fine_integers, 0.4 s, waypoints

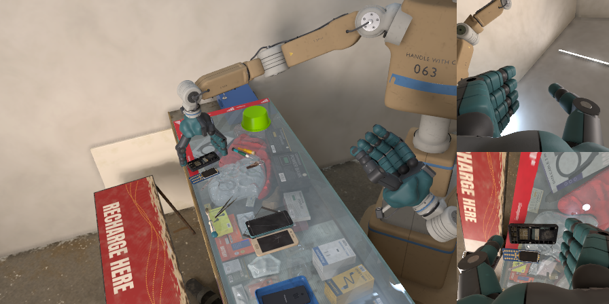R 421 -759 51, 0 -1 -100, -86 50 0, 130, tips 0 -79 181, 43 76 184, 14 76 184, -14 76 184, -43 76 184. L 561 -111 349, -12 -82 56, 95 6 30, 67, tips 0 48 180, 43 -45 183, 14 -45 183, -14 -45 183, -43 -45 183. Camera 1428 85 1037, -65 -46 -61, -50 86 -12
42066,-75860,5124,15629,-27226,94,12976,0,-7907,18051,4273,7649,18368,1425,7648,18368,-1424,7650,18368,-4273,7649,18368,56078,-11123,34916,9068,5302,-12361,6737,0,4807,18018,4273,-4510,18317,1424,-4510,18317,-1425,-4510,18317,-4273,-4510,18317

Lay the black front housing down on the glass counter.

42088,-75886,9925,15643,-27236,44,13117,0,-7996,18051,4273,7565,18352,1424,7665,18352,-1424,7741,18365,-4273,7729,18351,56077,-11110,34920,9064,5309,-12356,6889,0,4910,18023,4273,-4563,18323,1424,-4563,18323,-1424,-4563,18323,-4273,-4563,18323
